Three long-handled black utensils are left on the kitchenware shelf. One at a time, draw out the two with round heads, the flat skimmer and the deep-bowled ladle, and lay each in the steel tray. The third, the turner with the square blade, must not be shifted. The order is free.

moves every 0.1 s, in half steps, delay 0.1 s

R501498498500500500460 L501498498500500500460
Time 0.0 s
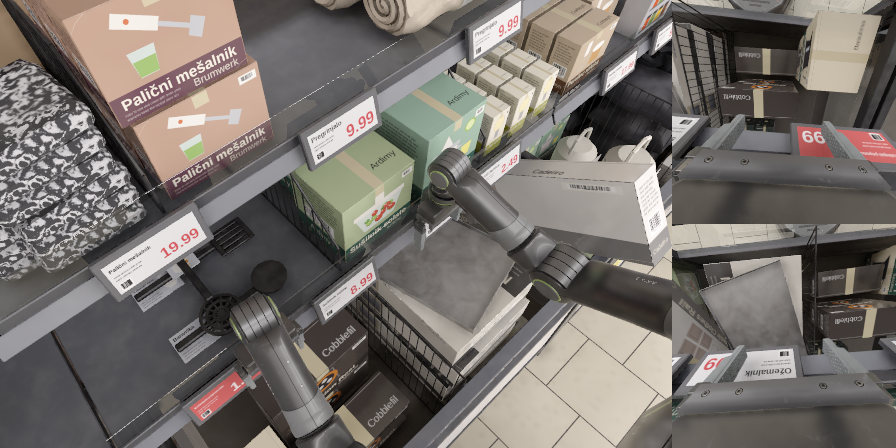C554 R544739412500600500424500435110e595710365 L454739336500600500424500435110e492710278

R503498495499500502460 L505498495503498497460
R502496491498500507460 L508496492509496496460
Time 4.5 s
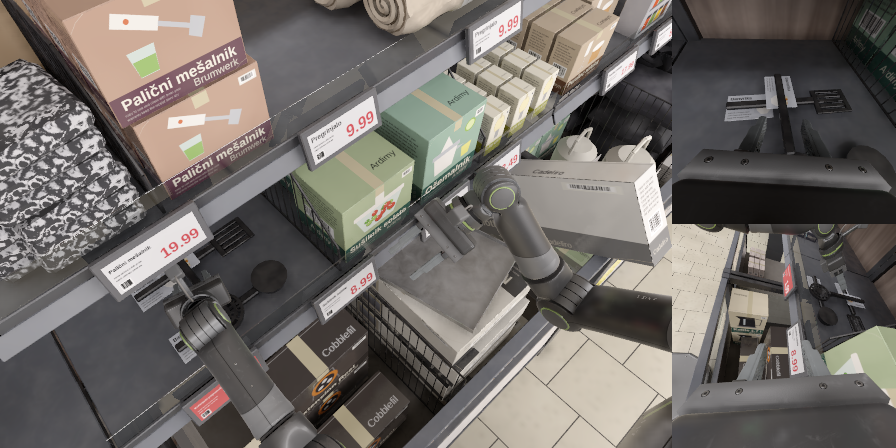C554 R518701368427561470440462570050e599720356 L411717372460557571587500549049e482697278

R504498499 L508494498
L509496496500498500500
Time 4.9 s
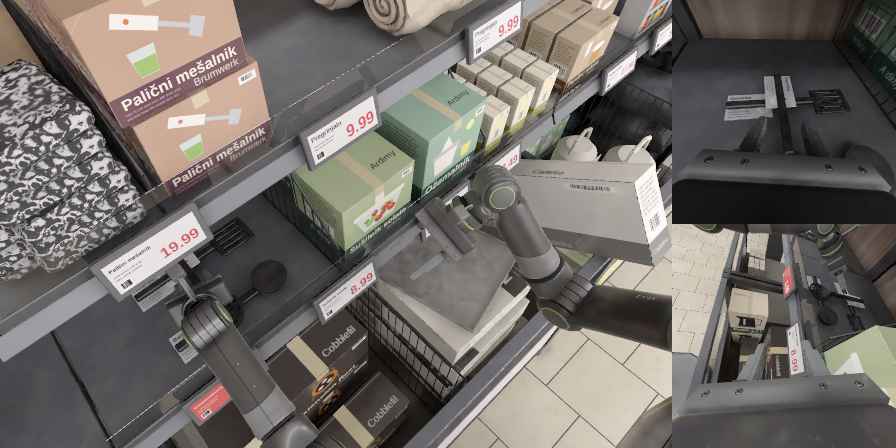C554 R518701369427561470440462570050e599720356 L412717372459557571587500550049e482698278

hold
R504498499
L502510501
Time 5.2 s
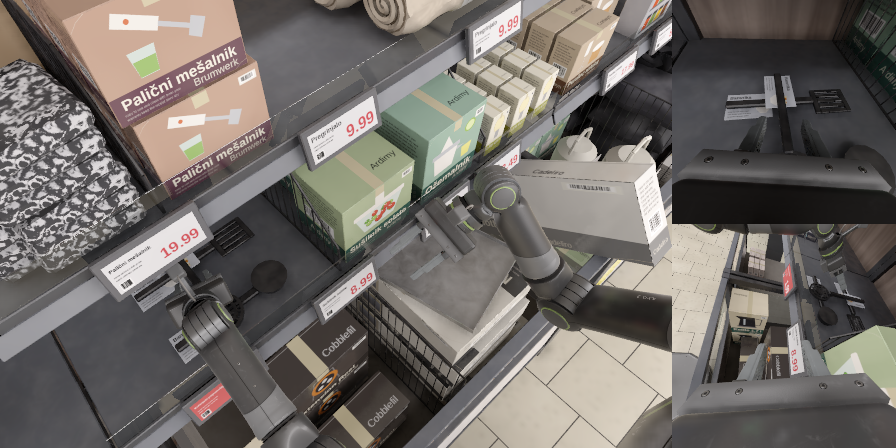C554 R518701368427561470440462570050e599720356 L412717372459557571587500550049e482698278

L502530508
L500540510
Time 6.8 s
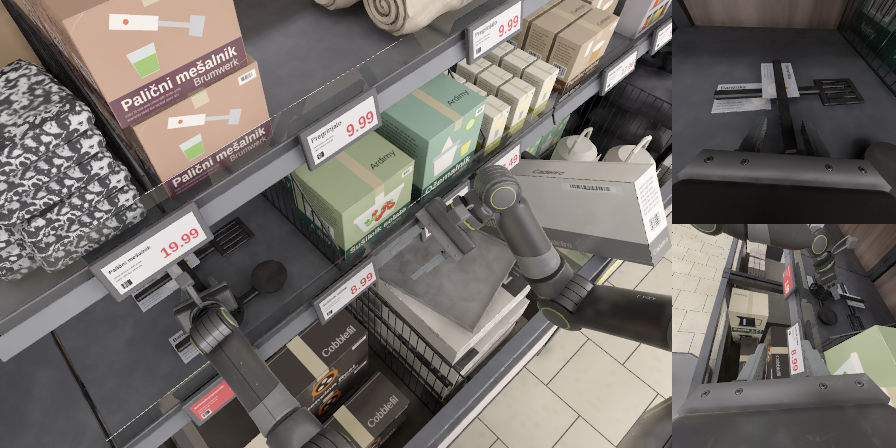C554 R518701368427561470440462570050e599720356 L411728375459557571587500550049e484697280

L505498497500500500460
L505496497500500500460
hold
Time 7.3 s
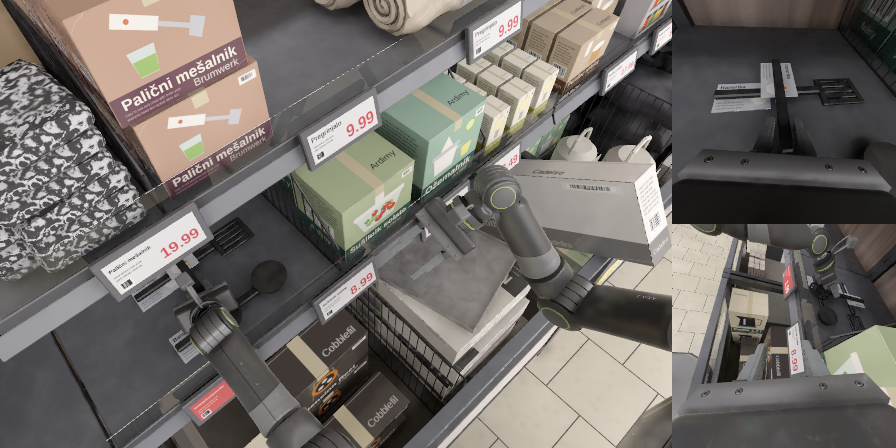C554 R518701369427561470440462570050e599720356 L411728375459557571587500550019e484697280

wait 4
L505498497
L505500497
hold
hold
L505490497
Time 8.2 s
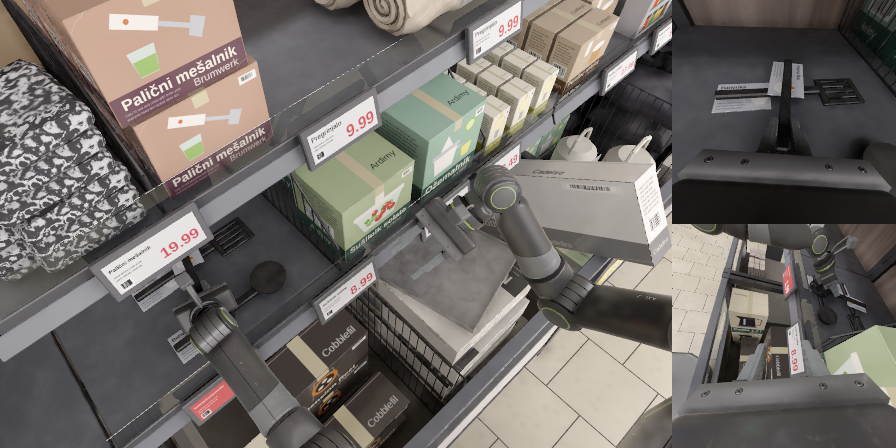C554 R518701368427561470440462570050e599720356 L411728375459557571587500550017e483697280

L505478497
L507458494498502500500
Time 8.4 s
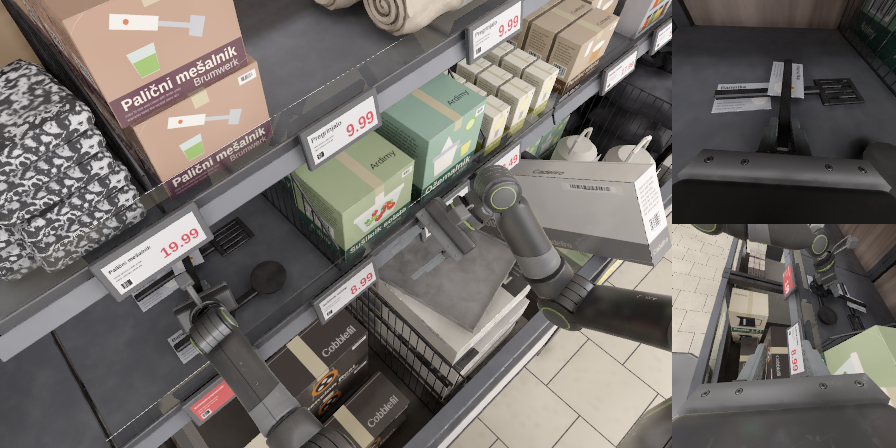C554 R518701369427561470440462570050e599720356 L411728375459557571587500550017e484697280

L512444491498506499500
L527444475495510495500
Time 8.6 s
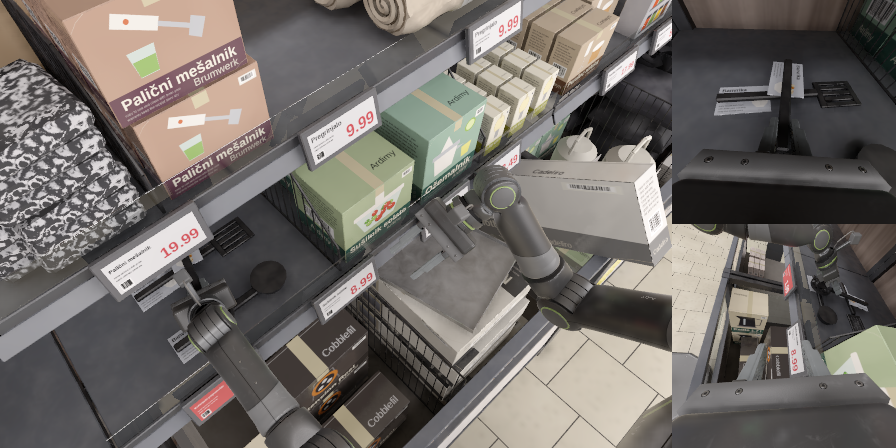C554 R518701369427561470440462570050e599720356 L412724374460558571587500549017e483697280

L541454457492516494500
L551472448493520496500
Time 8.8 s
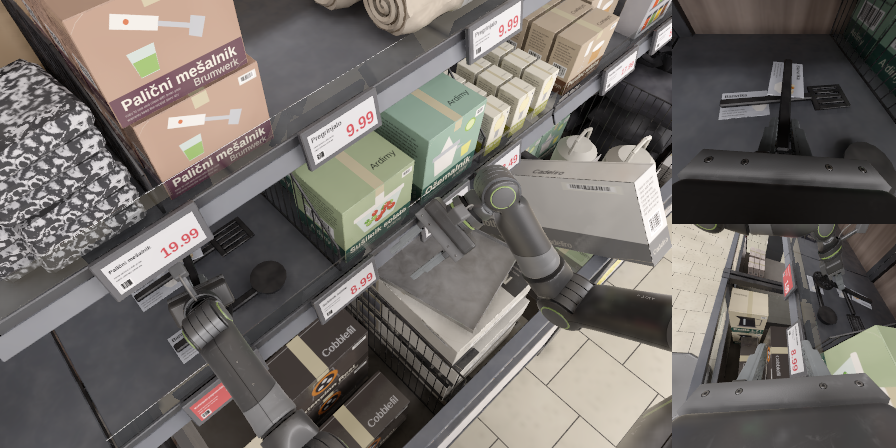C554 R518701369427561470440462570050e599720356 L414718372463560571589500546017e482698278

L554484445497520497500
L556486445500522498500
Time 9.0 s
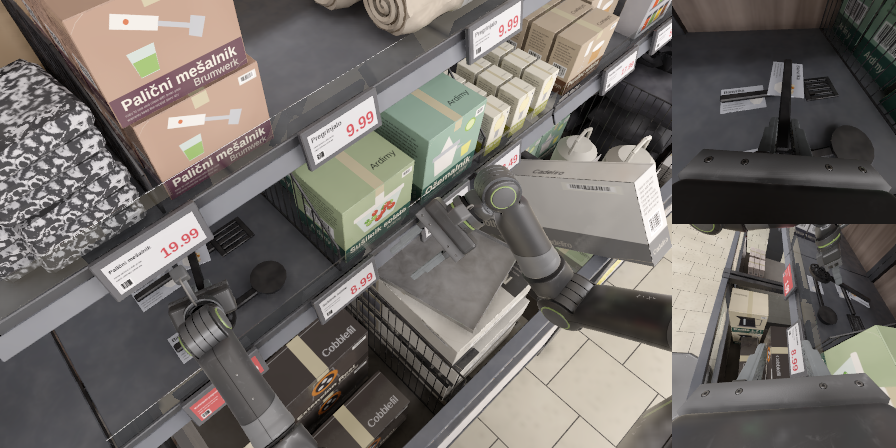C554 R518701368427561470440462570050e599720356 L419715367469563572592500540017e481702272

L556478443502524501500
L564470443502526501500
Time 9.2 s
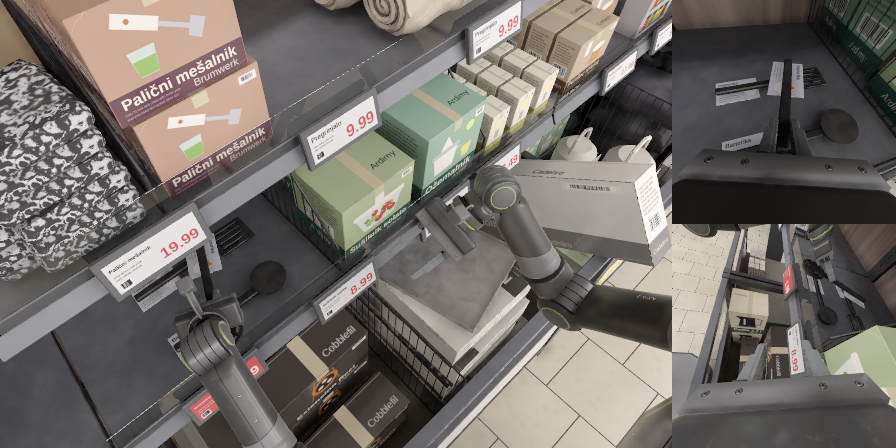C554 R518701368427561470440462570050e599720356 L425713360475563574595499532017e481706266

L572468441500530502500
L579472443499536504500
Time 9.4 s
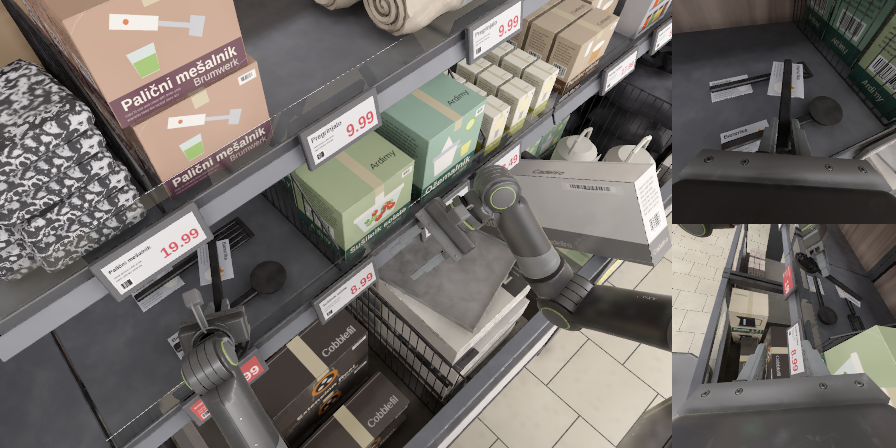C554 R518701368427561470440462570050e599720356 L431710354482562576597500523017e480709259

L583478446497538505500
L583482452497538505500
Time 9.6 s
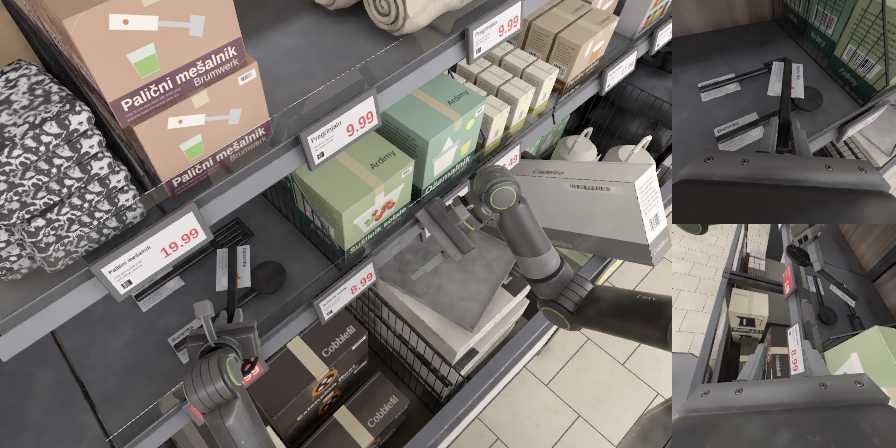C554 R518701368427561470440462570050e599720356 L440707348491562578599501510017e479711252

L582486457499538504500
L579490462501538504500
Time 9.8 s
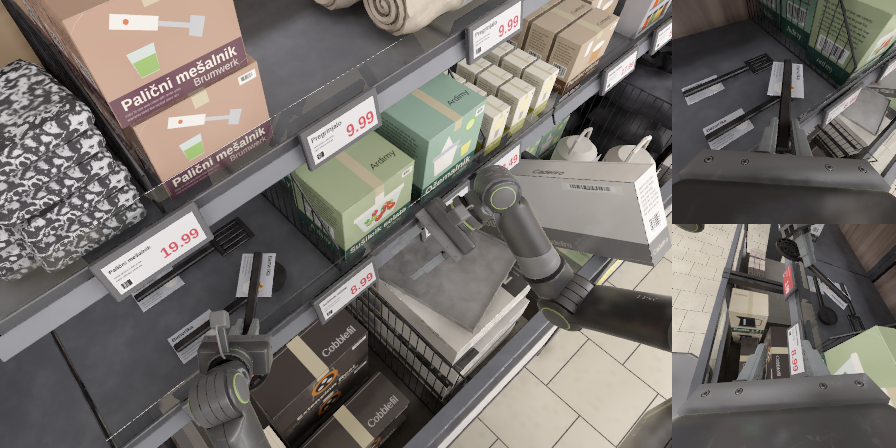C554 R518701368427561470440462570050e599720356 L448705342501563578600504496017e479712247

L578494466501538506500
L578500472500538508500
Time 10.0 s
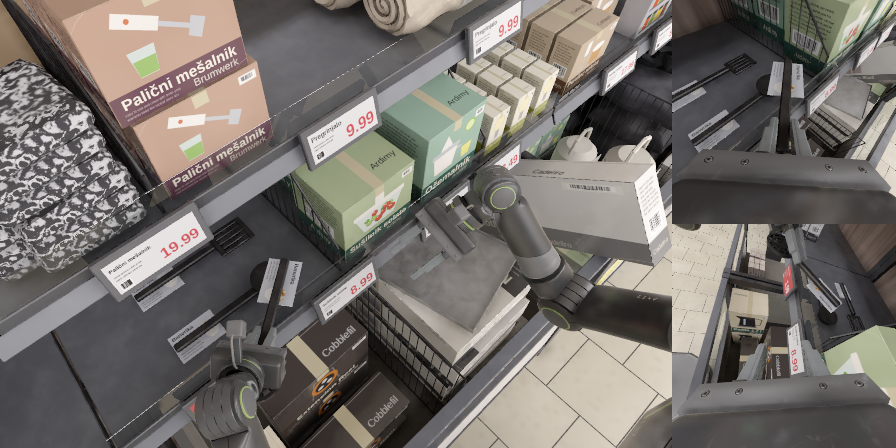C554 R518701368427561470440462570050e599720356 L457705338510563577598505482017e479713243

L578504481500536508500
L578506499502536510500
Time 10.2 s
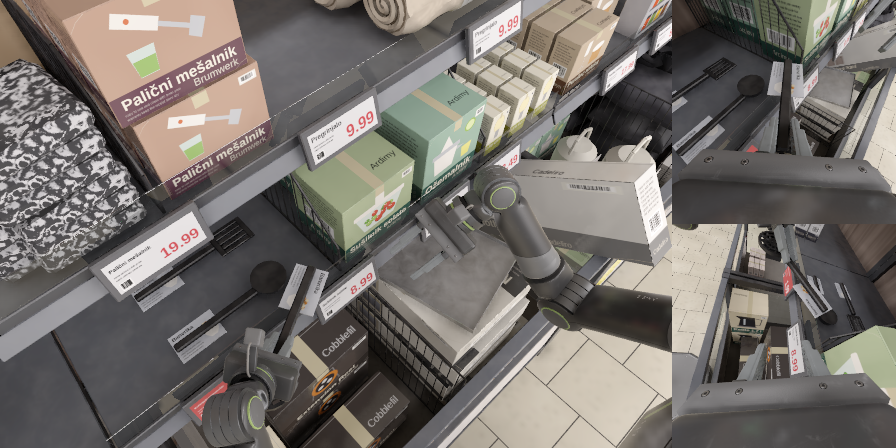C554 R518701368427561470440462570050e599720356 L465705334519564575595509469017e479715241

L577508518503536512500
L576510541505532513500
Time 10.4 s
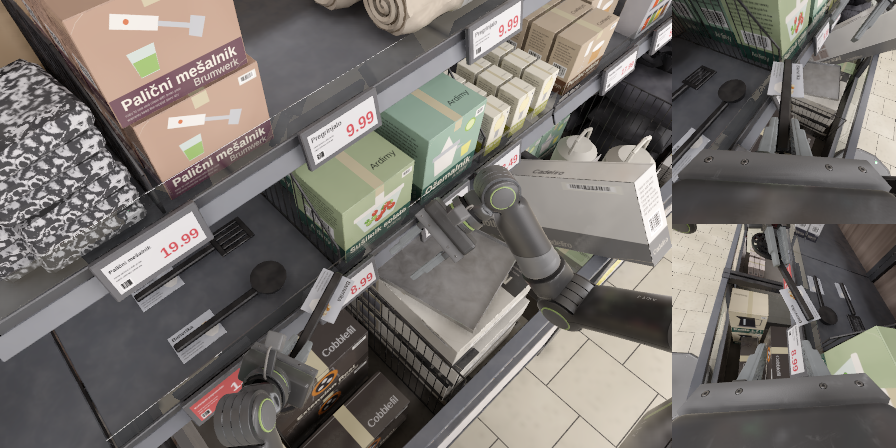C554 R518701368427561470440462570050e599720356 L473706334527564572589512456017e482717243

L575510560507530513500
L575510570512530514500
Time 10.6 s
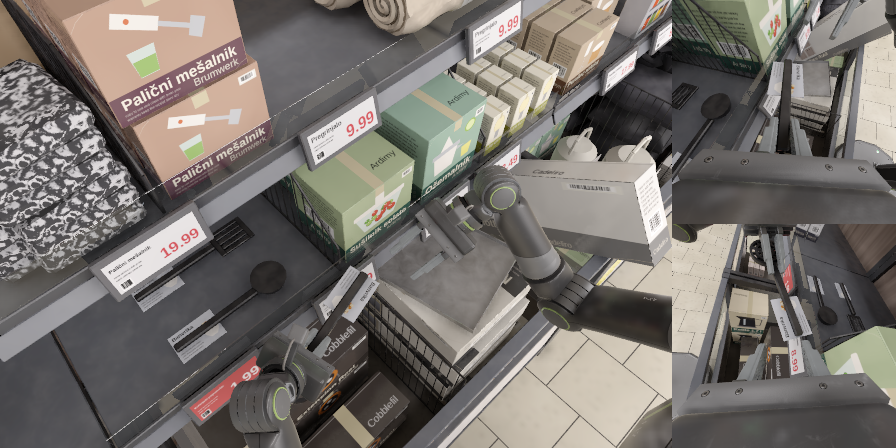C554 R518701368427561470440462570050e599720356 L481707338533564570582518445017e487720250

L572508573515528517500
L562508567512522516500
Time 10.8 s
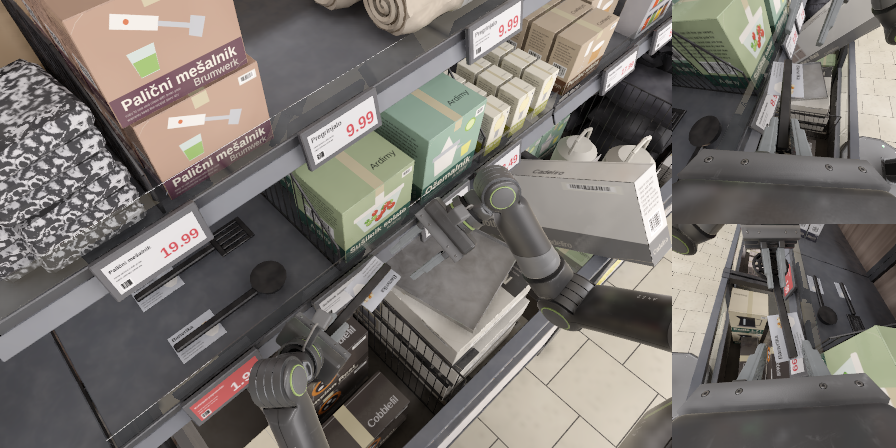C554 R518701369427561470440462570050e599720356 L489708346538563568574524437017e494722259

L551506555512518514500
L536504538509512510500
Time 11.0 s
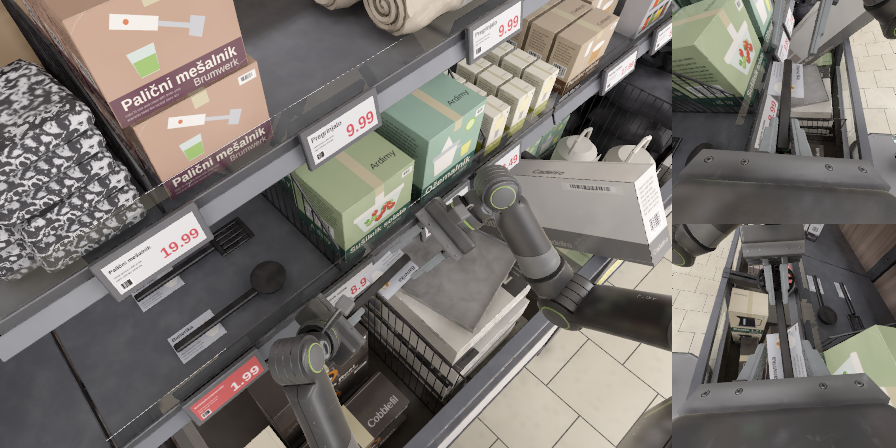C554 R518701369427561470440462570050e599720356 L496710354540562567566531432017e501723267

L524502523505508505500
hold
